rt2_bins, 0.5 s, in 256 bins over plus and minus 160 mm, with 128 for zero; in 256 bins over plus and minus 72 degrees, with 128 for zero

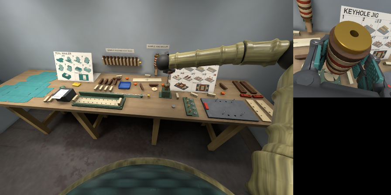R 842 -178 284, 76 -37 -53, -43 -90 0, 54. Base. Camera 132 0 656, 72 0 -69, 0 -100 0

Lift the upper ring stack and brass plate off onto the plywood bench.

0 116 134 128 128 128 128 154 128 128 128
